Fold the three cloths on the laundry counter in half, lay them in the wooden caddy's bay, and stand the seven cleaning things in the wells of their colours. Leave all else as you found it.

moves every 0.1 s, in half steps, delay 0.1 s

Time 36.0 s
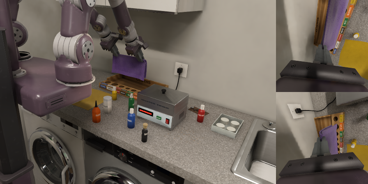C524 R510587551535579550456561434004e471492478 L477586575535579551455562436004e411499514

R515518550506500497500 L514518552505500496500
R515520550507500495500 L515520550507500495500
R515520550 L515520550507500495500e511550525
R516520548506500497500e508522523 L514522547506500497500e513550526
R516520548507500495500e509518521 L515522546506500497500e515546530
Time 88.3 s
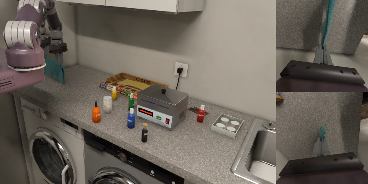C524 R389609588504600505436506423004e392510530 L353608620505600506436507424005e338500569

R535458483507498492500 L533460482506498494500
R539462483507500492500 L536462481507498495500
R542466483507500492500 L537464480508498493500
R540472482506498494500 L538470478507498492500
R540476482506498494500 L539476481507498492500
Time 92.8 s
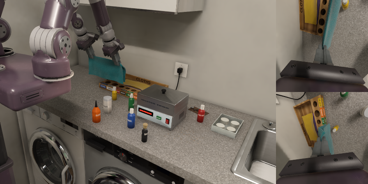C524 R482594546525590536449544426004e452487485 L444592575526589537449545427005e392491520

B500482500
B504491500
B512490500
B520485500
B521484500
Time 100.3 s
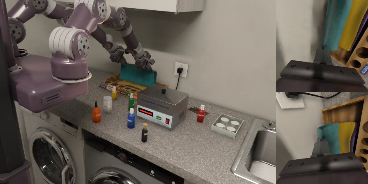C524 R524611584541570558461571442004e477529499 L487610612541569559460572443005e419535535

R517506523507500495500 L516508525507500495500
R517504523507500495500 L517504523506500497500
R517502523 L517502523506498497500
R515502522505500496500 L515502522506498497500
R514502520505500496500 L513502521506500494500
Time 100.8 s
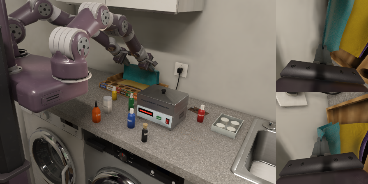C524 R529613591543566561463575445004e479536502 L491612618543565563463576446005e421543538

R512500516506500497500 L511500518
R507498511506500497500 L507498511504500498500
R505496507 L505496507504500498500
hold
L500496500503500499500
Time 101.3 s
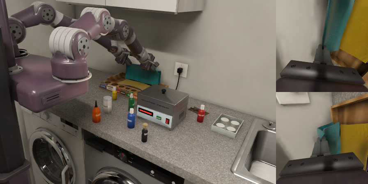C524 R531614594544564563465577447004e480540503 L494612622545563564464578448005e422547540

hold
hold
hold
hold
L497496498
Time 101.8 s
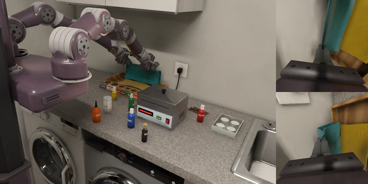C524 R531614594544564563465577447004e480540503 L494612622544563564464578449005e423547540

L495498497
hold
L497496498
hold
hold
hold
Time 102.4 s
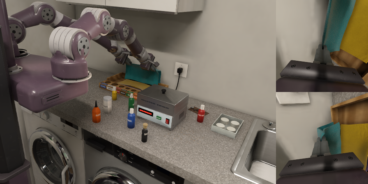C524 R531614594544564564465577447004e480540503 L493612622544563564464578449005e422547540

hold
hold
hold
hold
R501500498 L498500499
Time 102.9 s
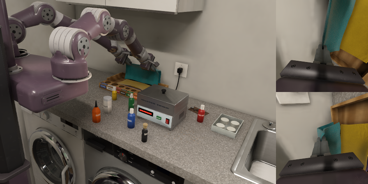C524 R531614594544564564465577447004e480540503 L493612622544563564464578449005e422547540

R501504498 L500504500
R501508498 L500508500503500499500
R501510498 L499510497
R500512496 L498510496501500498500e504510505
R498510492500500500500 L495512493e504506505
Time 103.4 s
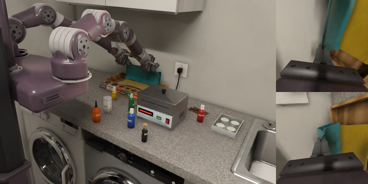C524 R532616594544564563464577447004e481543504 L494614622545562564464578449005e423549540

R492510486499500502500 L491512488499500502500e500506500
R488510481499500502500 L488508481499500502500
R483508477497500501500 L483508477497498501500
R481508473497500501500 L480508475497498501500
R481508473497500501500 L480508475496500502500
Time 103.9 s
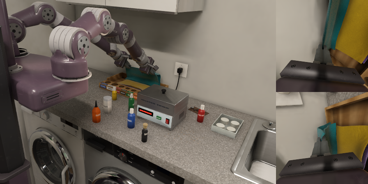C524 R529619590543566562463575446004e479543501 L491618618544564563464577447005e421549538

R483512474496500502500 L480510475
R483514477 L482514476498500503500
R487514479499500502500 L484514479
R487516479497500501500 L486516480496500502500
R487516479496500502500 L486516480
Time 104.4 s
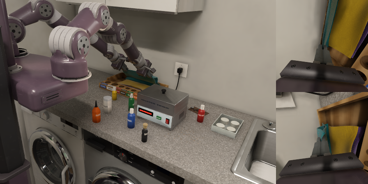C524 R525623585541568561462574444004e477544498 L487622613543567561462575445005e418549535

R486518480496500502500 L484518479496500502500
R486518480496500502500 L484518479
R486518480 L485518482496498502500
R488520481497500501500 L487520483496498502500
R489522482496500502500 L489522482496500502500
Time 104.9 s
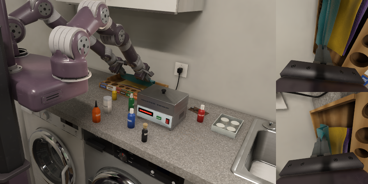C524 R522628581540570559461571442004e476545496 L484627608541569559461572443005e417550533

R489524482 L489522482496500502500
R489524482496500502500 L488524484496500502500
R489524482496500502500 L488524484496500502500
R490520485496500502500 L490522485
R491518488 L491518488498500503500
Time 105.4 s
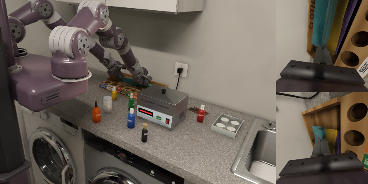C524 R520635577538573557459568439004e475548495 L482633605540572557459569441005e416554531

R493516489497500501500 L492514491
R494512490 L493510492497500501500
hold
R498498496499502502500
R499498497
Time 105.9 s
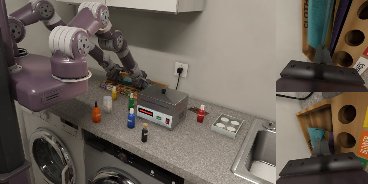C524 R518638575538574556459567439004e475550495 L481637603539573556458568440005e416555531

hold
hold
hold
R495500493 L495500493
R491500488 L491502488499500502500
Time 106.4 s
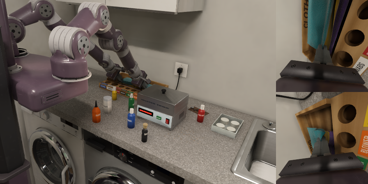C524 R518638575538574555458567439004e475550495 L480637603539573556458568440005e416555531

R488502484498500499500 L488502484
R490502485 L490502485499498502500
R494500490 L493502489
L496500495499500502500
R499500495497500501500
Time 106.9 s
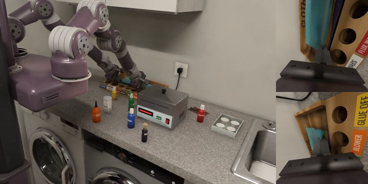C524 R517638573538574555459567438004e473550493 L479638601538574556458568439005e414555529

L498498499499500502500
hold
L498498496
R499498497
hold
hold
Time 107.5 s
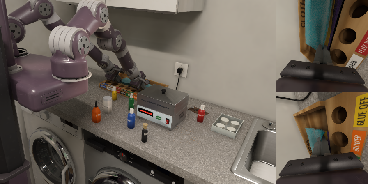C524 R517639573538575554458566438004e474549494 L479638601538574555458567439005e415554529

R501496498499500502510 L498498499499500502510
R500496500502500501512 L500496500500500500512
R500494500 L502492501
R498494499 L501492498
R499490497 L499490497
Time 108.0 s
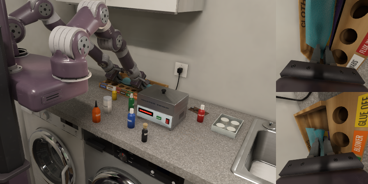C524 R517638573538575555458567438016e474549494 L479637601538574555458567439017e415554530

R497492494499500502505 L497492494500500500505
R494488490 L493488492
R491482488 L492484486497500501500
R488480481 L489478482
R487476479499500502504 L485476478497500501504
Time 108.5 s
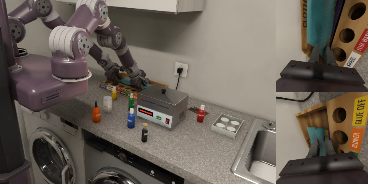C524 R516635571537575554458566438021e473545492 L478634599538575555457566439022e414550528

R485474478498500503500 L483474477497500501500
R482472478496502507504 L481472477495500504504
R480472479495508513500 L478472478492500507500
R478472478492512518503 L475472479488500509503
R476470477491514520500 L471470479485500510500
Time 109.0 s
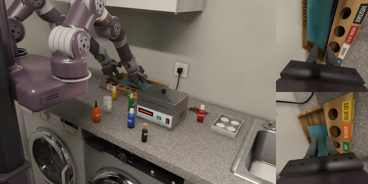C524 R511628566533580550449560438032e473532492 L473627593535579550455561435033e413537527

R475468476492514523503 L468466479484500512503
R472466477492516523500 L464464479484500512500
R470470476492516523503 L462466478485500510503
R473478480494512519500 L466472483489500507500
R479484484495508513500 L473478487490500506500
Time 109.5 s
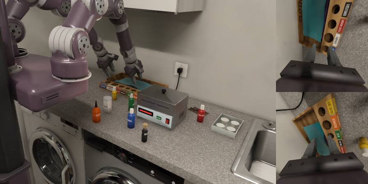C524 R505620561523588541432545442038e475514499 L464619589528587540450549429039e413518531

R482488487496508511500 L478484490492500507500
R481492485495508513504 L478484490492500507504
R480496482495506513500 L479486488492500507500
R479496484495506513500 L479488488493500505500
R479494488495506513500e500494496 L477488487493500505500
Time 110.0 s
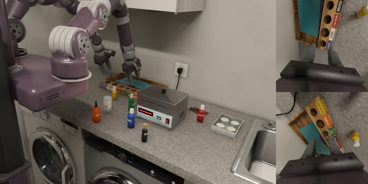C524 R501619558517592536424536446042e476507502 L459615587523591534448541425043e413510533

R478492490496508514500e500498493 L475486488493500505500
R473498487496514514500 L468486484492500507500
R472492489497522512503 L465476485493500505505
R469498487496526511500 L459482483493500505500
R467498486496526511500 L456482484493500505500
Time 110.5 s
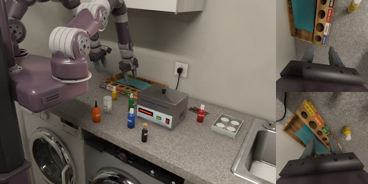C524 R495618555512594531413525458045e474506501 L451612583519594527446534423048e409504533

R466500487494526510500 L456482484492500507500
R464502486494526510504 L455482486492500507505
R465502489496526511500 L455484486492500507500
R465502489496526511500 L452484486492500507500
R467502490496524511500 L452484486492500507500
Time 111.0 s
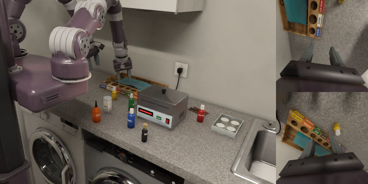C524 R486619552510597524403515479049e469505502 L439608580514597520444525421053e403498532

R468502491496524511504 L451484488493500505505
R471502490496526511500 L451486485493500505500
R475502491496524511500 L450486487492500507500
R477502492497522510500 L449488489492500507500
R482502492498520508500 L449488489492500507505
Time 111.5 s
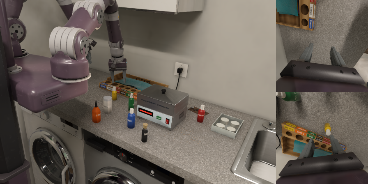C524 R479620551505598519400505500053e466505503 L426604578510599514443517420058e397494532

R483506493499516506500 L446488490492500507500
R488508493500512504500 L446488490492500507500
R488512493501510503500 L444492489492500507500
R488514493501510503500 L443492490493500505505
R490516494501510503500 L440492491492500507500
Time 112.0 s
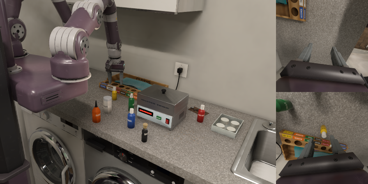C524 R475623549503598518401501513053e465506504 L410602576505600506442507419068e390491532

R491518495501510503500 L440494491492498507500
R494520494502510501500 L442496492492498507500
R496516495502508501500 L449496492494500506500
R498508496 L469496494
R499502497500502500500 L489498496499500502503
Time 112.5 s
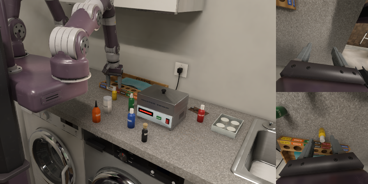C524 R474627549503598518402500519053e464509506 L398601575501600501442501418068e385489532

hold
hold
L502498497
hold
hold
hold
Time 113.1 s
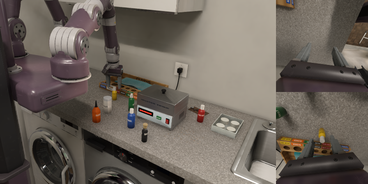C524 R474627549504598518402500520053e464509506 L398601575500600500443500418071e385490533

hold
hold
L504498498
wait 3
R501506498 L499498497
R500518500
R502528501
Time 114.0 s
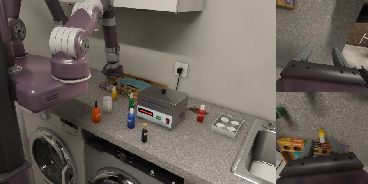C524 R474628549504598518402500520053e464511506 L398601575500600500443500418071e385490533

R502532504
R502534504500502500500
R501532503
R500528500
R501522498
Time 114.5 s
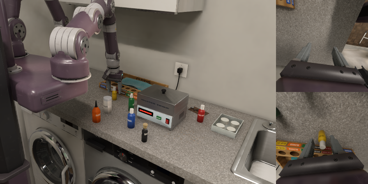C524 R474637550504598518402500521053e465519509 L399601575500600500443500418071e385490533

R503512499
hold
hold
R499496497500500500497
hold
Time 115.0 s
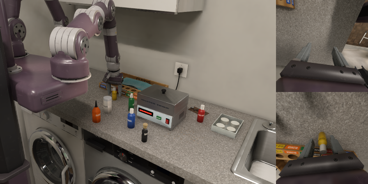C524 R475639551504598518402500521053e465520510 L399601575500600500443500418071e385490533

hold
R499498497500500500497
hold
R501500498500500500497
hold
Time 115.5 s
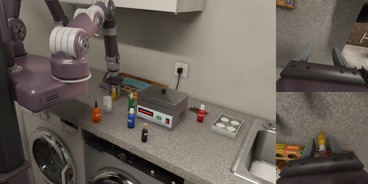C524 R474639551504598517402500521044e465521510 L398601575500600500443500418071e385490533

R499498497500500500497
hold
R499498497500500500497
hold
R501498498501500498497
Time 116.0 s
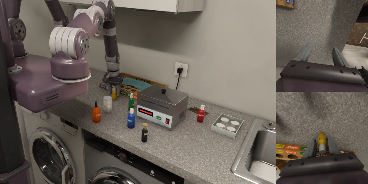C524 R474639551504598517402500521038e465521510 L398601575500600500443500418071e385490533

hold
R500498496502500501497
hold
R501498498500500500497
hold
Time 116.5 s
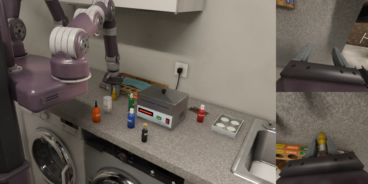C524 R474639551504598518402500521029e465520510 L399601575500600500443500418071e385490533

R501498498500500500497
hold
R499498497500500500497
hold
R499498497500500500497
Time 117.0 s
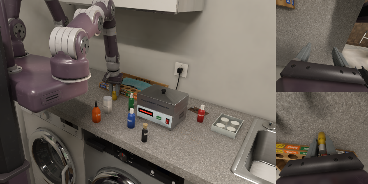C524 R474639551504598517402500521027e465520510 L399601575500600500443500418071e385490533

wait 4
R501494498
R501488498
R501480498
R501474498
R501470498
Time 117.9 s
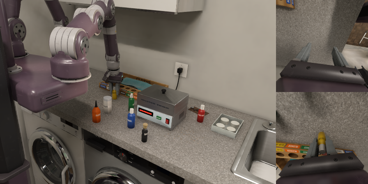C524 R475637551504598517402500521027e465518509 L399601575500600500443500418071e385490533

R502468501
R502470501
R504472500
R506478501500502500500
R511482504500506500500
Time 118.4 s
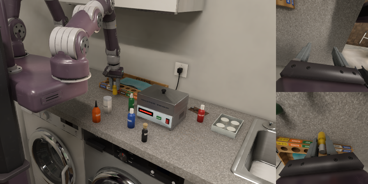C524 R475630552504598517402500521027e465513507 L398601575500600500443500418071e385490533

R523482504500510500500
R535484504502512501500
R549484503502512501500
R559486502500512500500
R565486503500512500500
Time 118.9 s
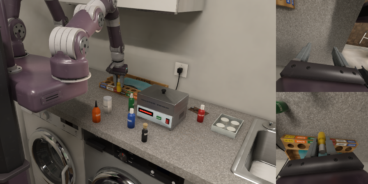C524 R484626553505598517405500530027e470512505 L398601575500600500443500418071e385490533

R568490502500512500500
R571490501501512498500
R569492500501512498500
R563494499501512498500
R561496498500512500500
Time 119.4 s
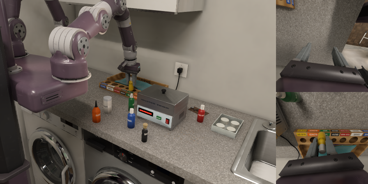C524 R502624554507598517408500540027e480514503 L399601575500600500443500418071e385490533

R559498497500512500500
R560502495501510498500
R560504493501508498500
R555506492501508498500
R543508493500510500500
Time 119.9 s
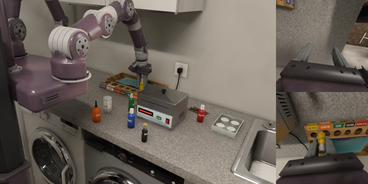C524 R517625553509598516412500548027e487520501 L399601575500600500443500418071e385490533

R532508493500510500500
R517508494
R508508493
R503510495
R502508497
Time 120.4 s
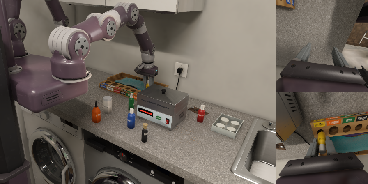C524 R523627552510598515415500553027e490524500 L399601575500600500443500418071e385490533

R502506497
R499504497
hold
hold
hold
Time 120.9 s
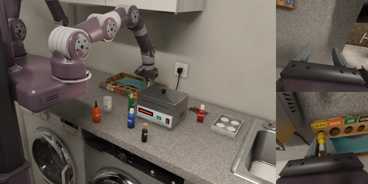C524 R523629552510598515415500553027e490525501 L399601575500600500443500418071e385490533

R499500497
R499502497
R499504497
R499504497
R499506497
R499508497
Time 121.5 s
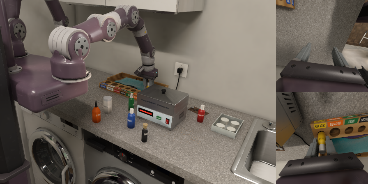C524 R523630552510598515415500553027e491526501 L399601575500600500443500418071e385490533

R499508497
R499508497
R499508497
R499508497
R499508497
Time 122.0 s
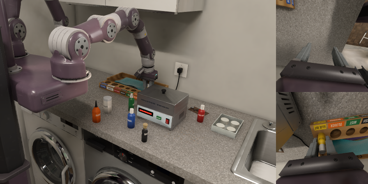C524 R523633552510598515415500553027e491528501 L399601575500600500443500418071e385490533

R499508497
R499510497
R499510497
R499508497
R499506497
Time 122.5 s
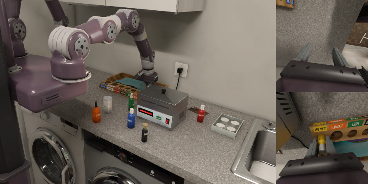C524 R523636552510598515415500553027e491530501 L399601575500600500443500418071e385490533

R499508497
R498508499
R500506500
R499504497
R499498497
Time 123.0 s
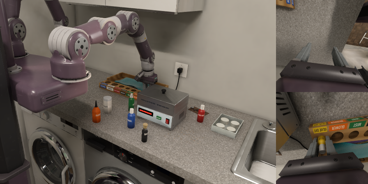C524 R523638552510598515415500553027e491532502 L398601575500600500443500418071e385490533

hold
hold
hold
hold
hold
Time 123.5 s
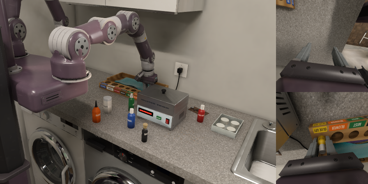C524 R523638552510598515415500553027e491532502 L399601575500600500443500418071e385490533

R499498497500500500510
hold
hold
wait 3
R501496498 L499496497
R501484498e500488500 L499484497e501488503
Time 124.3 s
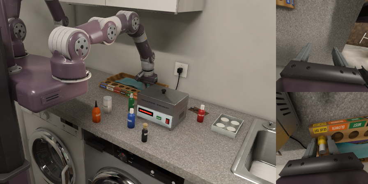C524 R524637552510598515415500553037e491532502 L399601575500600500443500418071e385490532

R499466497e500470500 L499466497e501470503
R499450497e500456500 L499452497e501456503
R498448496e500452500 L499446497e500452500
R499446497e500452500 L499446497e500452500
R499456497e500460500 L499456497e501456505
